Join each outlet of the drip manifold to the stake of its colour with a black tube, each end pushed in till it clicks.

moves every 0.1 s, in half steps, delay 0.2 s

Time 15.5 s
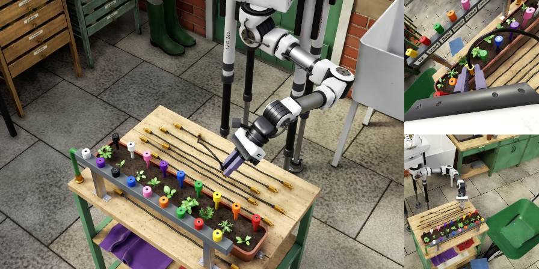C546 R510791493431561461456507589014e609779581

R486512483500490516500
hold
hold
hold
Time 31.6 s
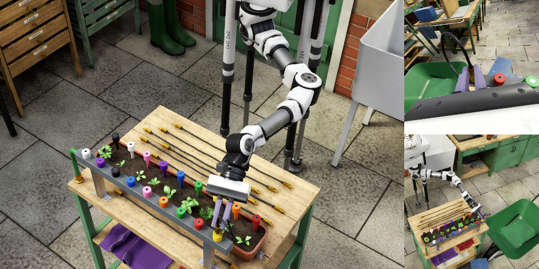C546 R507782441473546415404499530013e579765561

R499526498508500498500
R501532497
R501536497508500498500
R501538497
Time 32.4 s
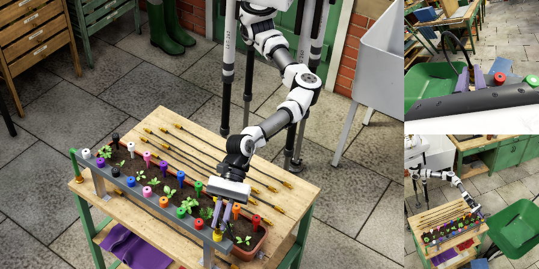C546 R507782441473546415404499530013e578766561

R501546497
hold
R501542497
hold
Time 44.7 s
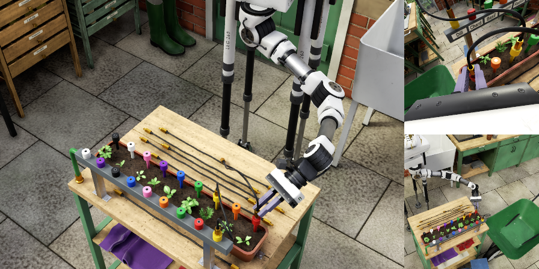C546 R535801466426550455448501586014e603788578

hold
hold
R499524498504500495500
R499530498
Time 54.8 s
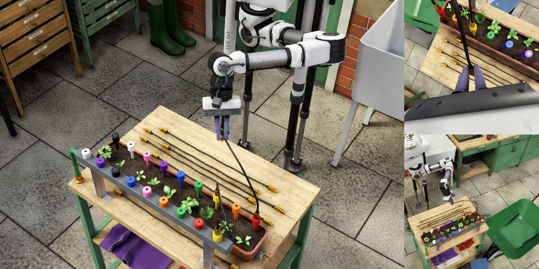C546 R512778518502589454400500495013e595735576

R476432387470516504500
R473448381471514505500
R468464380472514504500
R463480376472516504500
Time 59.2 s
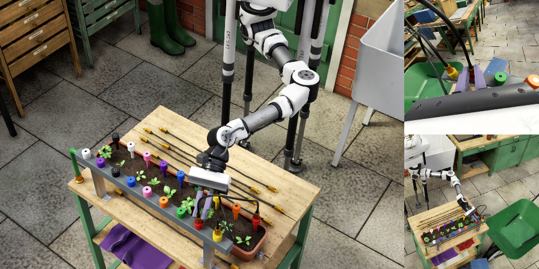C546 R495783450474544414404499529013e577762561

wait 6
R500538496
R499530498508500498500
R499518498504500500500e500496500
R499512498502498499500e501494502
R499506498500498500500
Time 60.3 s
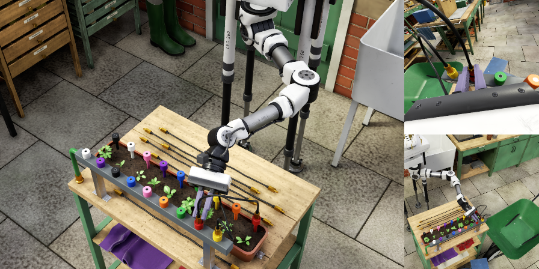C546 R495783450473544414404499529013e577762561

R499504498
hold
hold
R499504498500500500510
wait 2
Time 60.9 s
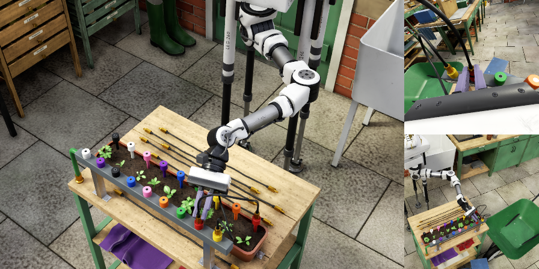C546 R495783450474544414404500529013e577761561

hold
R500500500
hold
R503494505
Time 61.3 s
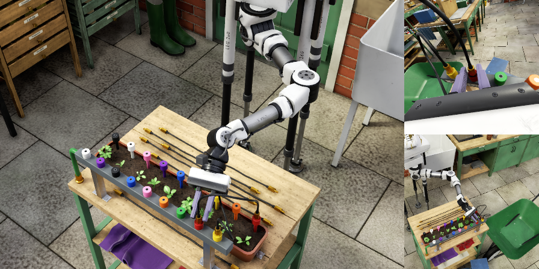C546 R495784449474544414404500529023e577761561

R504488511
R505474525
R504460539503500501500
R494448554506500499500
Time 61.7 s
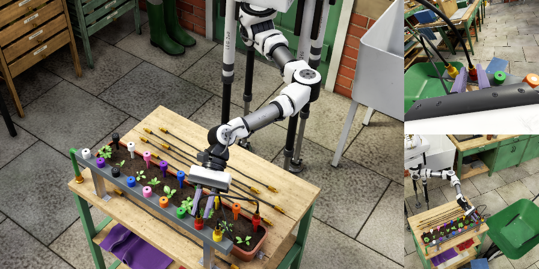C546 R495781452474544414404500529023e579760562

R477436569510500497500
R474432579517500493500
R487432590525502491500e504420519
R511440595532504488500e515424526
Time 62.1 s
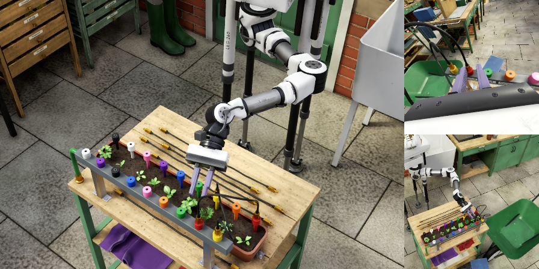C546 R492769465475550417404499528023e582751564

R531452598539508487500
R546472589541516483500
R558490577541526483500
R565502569540534482500
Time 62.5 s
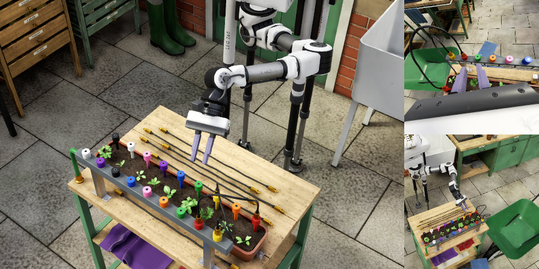C546 R497759484476570433406501534023e586738570

R568508567539538480500
R569512564535542477500
R569520560534544476500
R567534549532546475500
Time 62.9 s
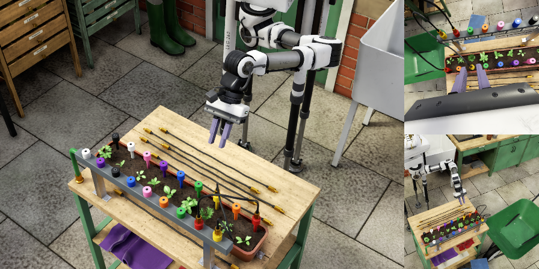C546 R510760498474588460418501557023e593738574

R566552538530548471500
R564566530526548469500
R560570528522548466500
R562570527520550466500
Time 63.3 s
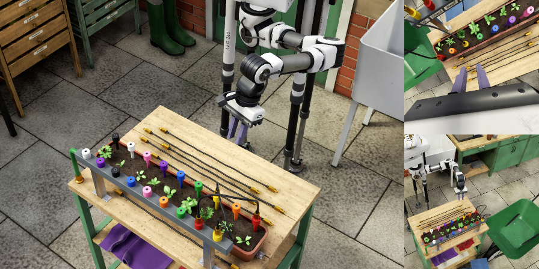C546 R523769507483598487441501581023e595740574

R563570529517552465500e507502505
R565570529511554464500e511488512
R565570529509554463500e516490516
R564572528505554465500
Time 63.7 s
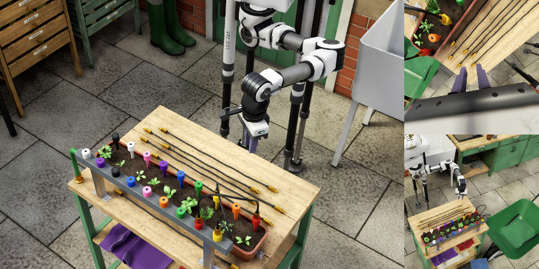C546 R536783513505600500474501596023e597741575

R561572525503556466500
R554574517500556468500
R539580508495554471500
R529588497492554474500
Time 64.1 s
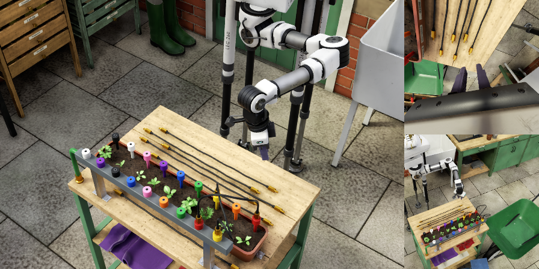C546 R549798518529596496513501599023e601742578

R520592491491556475500
R516584488491552480500
R511568491492542486500
R506544494495526491500
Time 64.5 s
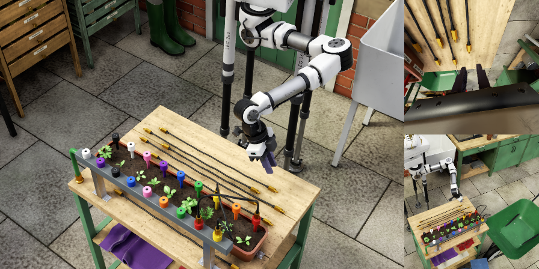C546 R554815516540589477549501587023e604746579

R501520497498512497500
R500504500
hold
R500498500
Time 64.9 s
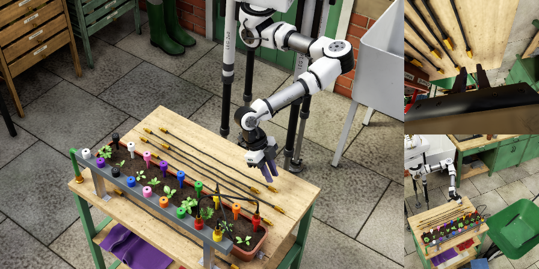C546 R554821516540587470559500580023e605747580

hold
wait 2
R500512500
R500528500
R499546498
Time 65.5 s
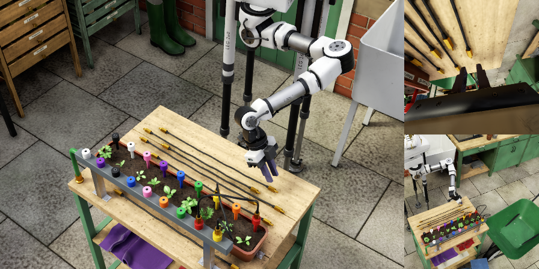C546 R554821516540587470559500581023e605748580

R499554498499500498500
R499550498
R500540500
R500528500
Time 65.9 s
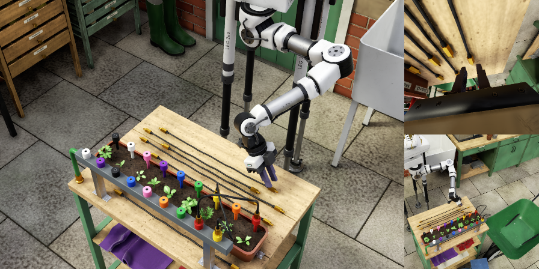C546 R554830515540586470559500581023e604753577

R500516500
R500508500
hold
hold
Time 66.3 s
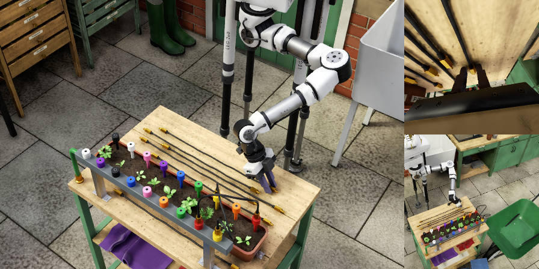C546 R554835515541586470559500581023e604755577

hold
hold
R500502500501500502477
hold
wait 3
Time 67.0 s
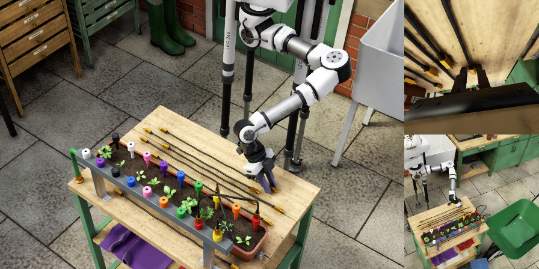C546 R554835515540587470559500581019e604755577

hold
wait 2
R500490500
R499474498e506492506
R493454500500498504500
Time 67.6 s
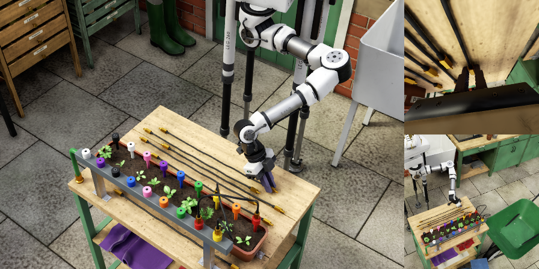C546 R554835515540587470559500581014e604754577

R484444500501492513500
R464440502500484528500
R446444503502476540500
R435444503504472551500
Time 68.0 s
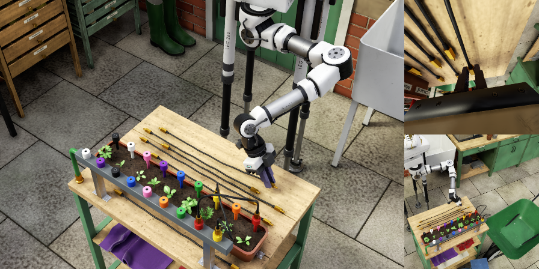C546 R552826515536589472556504583014e606751579

R430444503503470554500
R429442501501470555500
R427442501501470555500
R428442500502470556500
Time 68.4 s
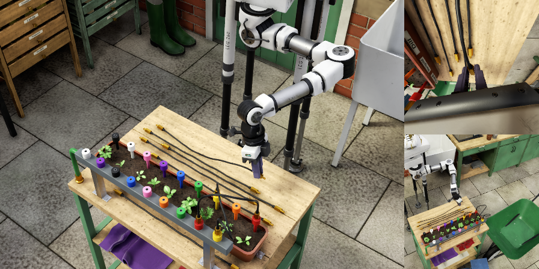C546 R539815516508597478535518592014e609755581

R430442499502470556500
R430446494502472556500
R426450487503472554500
R424460477503470554500e493560492
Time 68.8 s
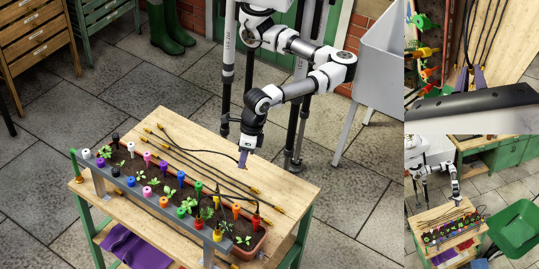C546 R524803516475594477506525597014e611762582

R423466470503470554500e487564489
R424470465501470555500e486566492
R425468462501472555500e484558493
R430482462501472555500
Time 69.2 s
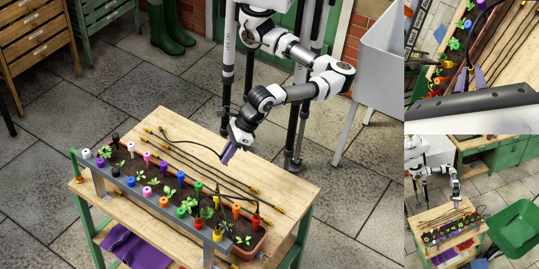C546 R509795511448580471477519595014e609774580

R438492460502472552500
R453504462501476541500
R470514471501482530500
R486512483500490516500
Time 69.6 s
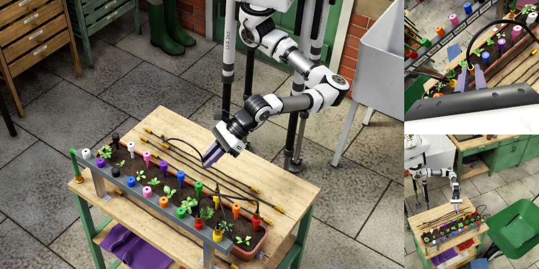C546 R495792503429558460454505588014e604787579

hold
hold
hold
hold
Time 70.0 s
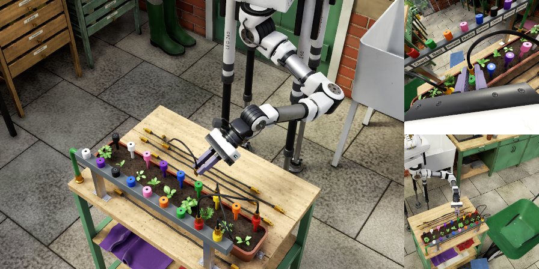C546 R492794500427551455448500585014e603791580

hold
hold
hold
R509516492499500503500
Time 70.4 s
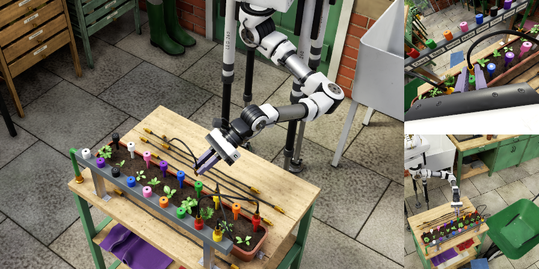C546 R492794500427551455448500585014e603791580

R518530487500500504500
R514532488
R500522493
R493516495
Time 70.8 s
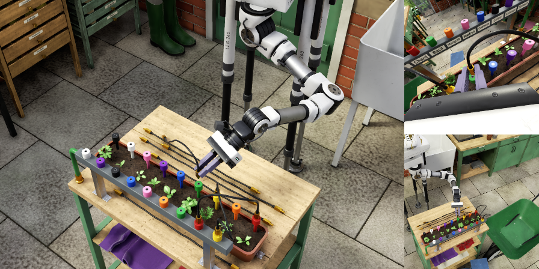C546 R494797498426550455448499585014e604794582

R494512494
R495510496
R498510497
R499518498502500499500
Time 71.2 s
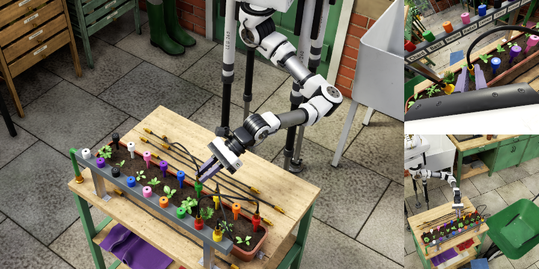C546 R493800497425550456448499586014e603795581

R499524498502500496500
R499524498
hold
hold
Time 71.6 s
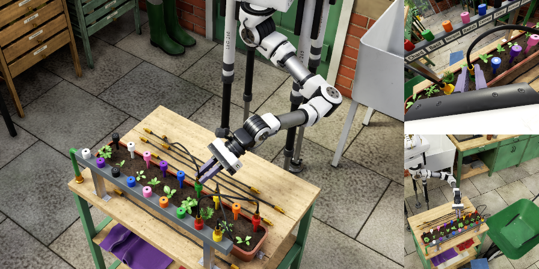C546 R493802497425549455448499586014e603796581

hold
R499526498505500493500
R498532497507500492500
R498534497
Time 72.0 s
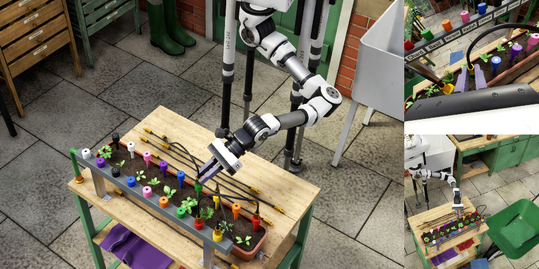C546 R493802497425549455448499586014e603796581

R498536497
R498536497
R498538497
R498538497
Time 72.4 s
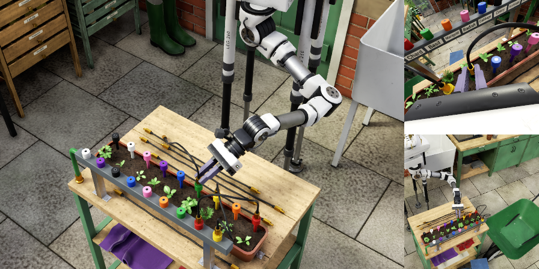C546 R493802497425549455448499586014e602796581

R498540497
R498540497
R498540497
hold
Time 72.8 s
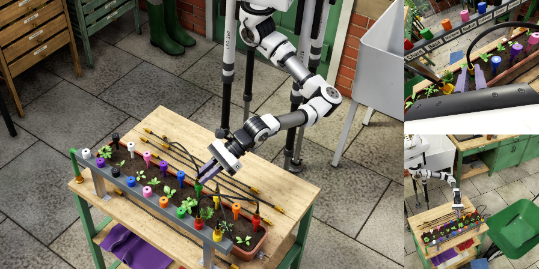C546 R493803497425549455448500586014e602797582

R498538497
hold
R498538497507500492500
hold
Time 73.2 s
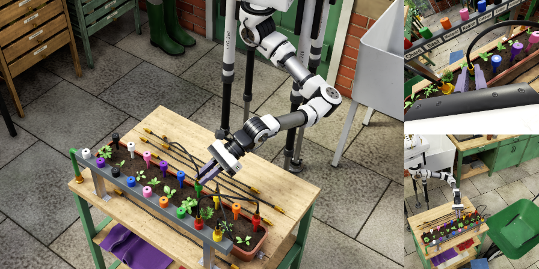C546 R493803497425549455448500586014e602797582

hold
R498538497
R498540497508500491500
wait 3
R498538497
R498528497505500493500
R501518497502500496500
R501510497502500499500
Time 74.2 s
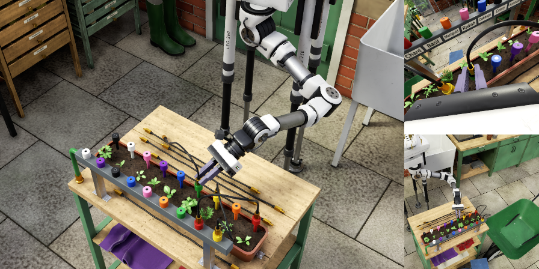C546 R493803497426550456448499586014e602797581

R501504497500500500500
hold
hold
R501504497500498500511
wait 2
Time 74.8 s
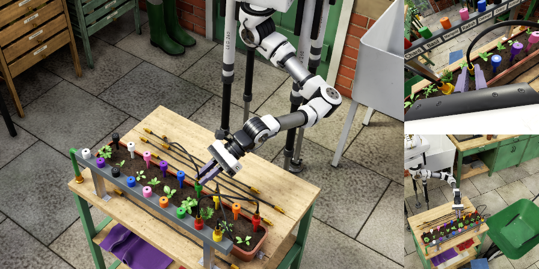C546 R493803497425550456449499586014e603797582

hold
R501500502
R507490505
R515480510
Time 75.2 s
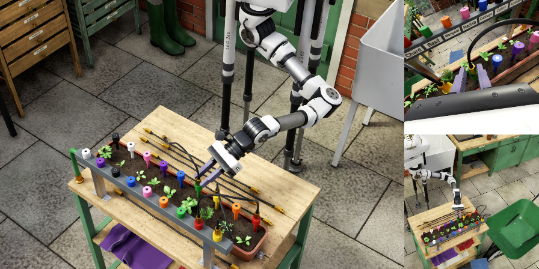C546 R493804497426550455448499585025e603797582

R524466521501498497500
R526456533505494493500
R520444551513484486500
R508440567519476477500
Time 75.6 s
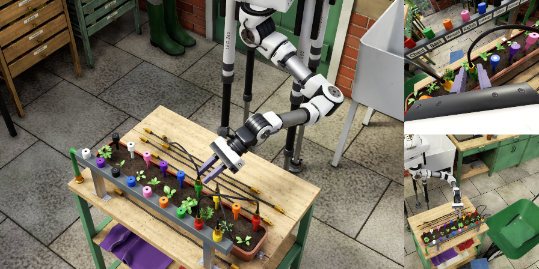C546 R497798500427551455447499585025e607793584

R502436580523468473500
R500436585526466469500
R497440587530464471500
R492448590532464472500
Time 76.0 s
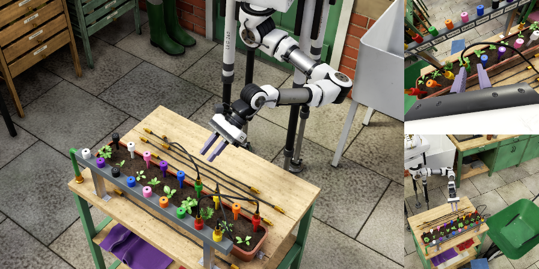C546 R499786514445567451432498574025e608772580

R480470594536464475500
R467492600537462476500
R459508605541462479500
R455514607542462481500
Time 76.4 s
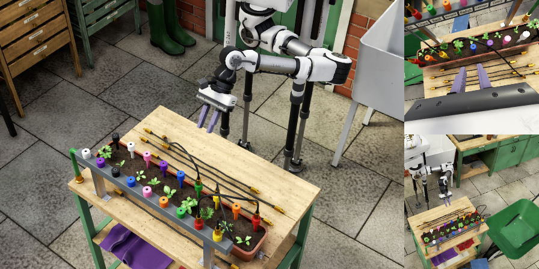C546 R497777532471585457416498554025e597749573

R454516609544462484500
R454518609543460487500
R453520608538460490500
R453526599533460493500
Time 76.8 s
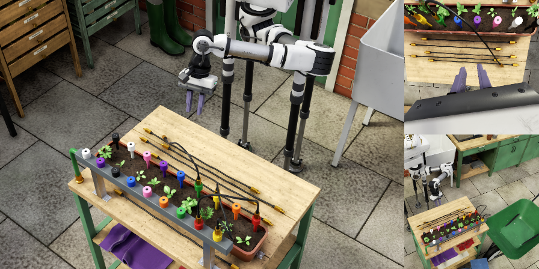C546 R488779554492597478404498528025e579739566

R454548577523460496500e444506479
R457574550513460499500e451520480
R460598530505458501500e457528481
R460606518503458501500
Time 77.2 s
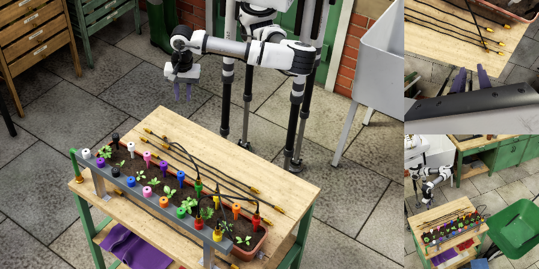C546 R478786572500600496400500500025e567738562

R466594513501466502500
R473570509500476500500
R487536505500486500500
R496512500
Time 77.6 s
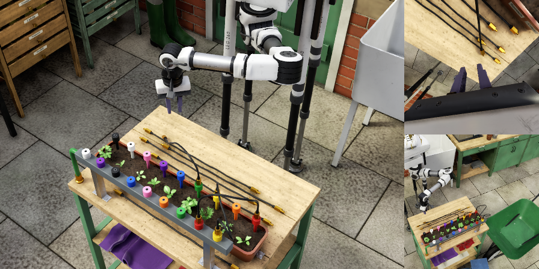C546 R471806576500600498403500474025e559743559

hold
R500500500
hold
hold
